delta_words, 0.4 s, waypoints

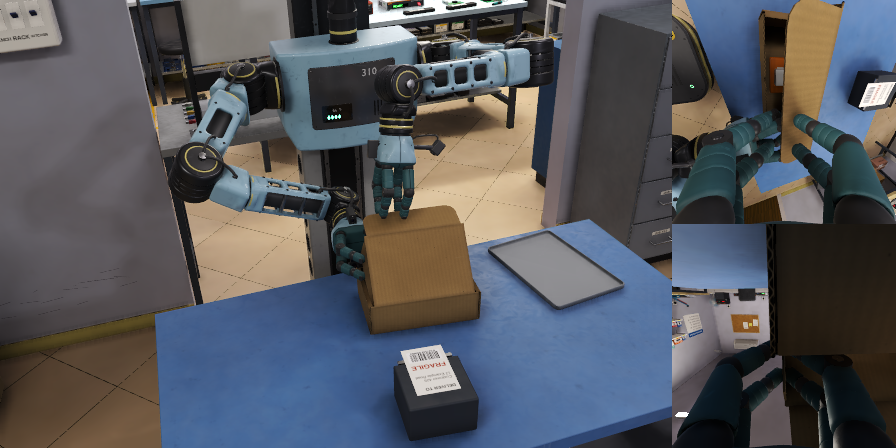R 9 632 936, 19 2 -98, 98 1 19, 0, tips 19 -7 130, 19 6 130, -19 7 130, -19 -6 130. L 63 552 995, -10 94 -32, 18 -30 -94, 21, tips 19 17 131, 19 -20 132, -19 -19 132, -19 17 131. Base. Camera 1461, -3 50 86, 100 7 0

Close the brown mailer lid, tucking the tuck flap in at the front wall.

R right 0 tipaway 0t500501500i500501500m500501500r500501500 L right 1 down 5 away 2 tipnear 2 cw 1 tipright 2 close 4t500499499i500503499m500501499r500501500 B500500500
